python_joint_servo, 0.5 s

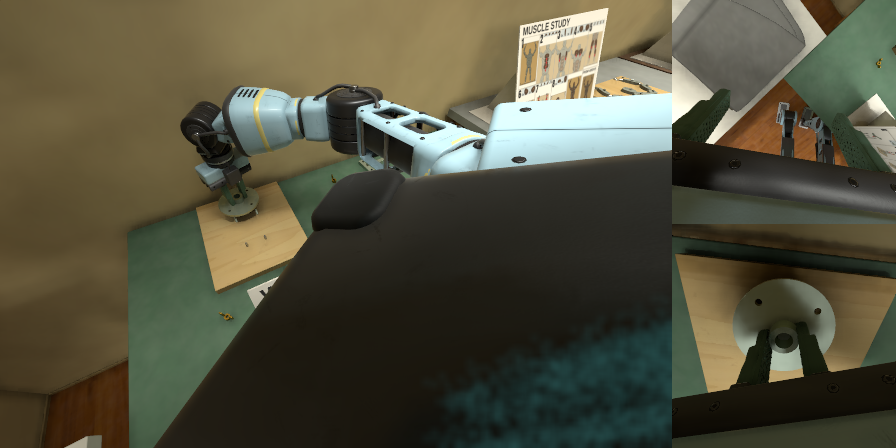R joints 103 42 -80 66 -101 84 -141, 619 -359 52, 0 0 -100, -27 -96 0, 28. L joints 135 52 -53 140 121 -113 95, 303 222 381, 25 1 -97, 0 -100 -1, 110. Torso joints 375. Base. Head -62 52. Camera 161 -67 538, 29 -54 -79, -88 -47 0
right.servo_j([1.789, 0.731, -1.400, 1.144, -1.755, 1.458, -2.467])
right.gripper.move(0.028)
left.servo_j([2.356, 0.904, -0.922, 2.438, 2.118, -1.977, 1.651])
left.gripper.move(0.110)
torso.move(0.375)
base.move(0.000, 0.000, 0.000)
head.move(-1.082, 0.907)

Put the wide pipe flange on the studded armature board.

right.servo_j([1.779, 0.766, -1.402, 1.225, -1.758, 1.457, -2.463])
right.gripper.move(0.000)
left.servo_j([2.356, 0.905, -0.921, 2.439, 2.119, -1.977, 1.651])
